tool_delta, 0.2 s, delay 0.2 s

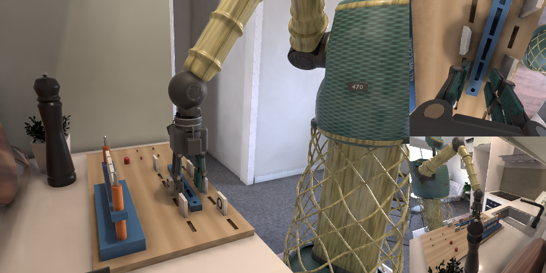R -39 319 630, 0 100 0, 94 0 33, 38. Base. Camera 381, 0 30 95, 100 0 0

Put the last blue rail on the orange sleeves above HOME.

R499500504500500500500 B500500500
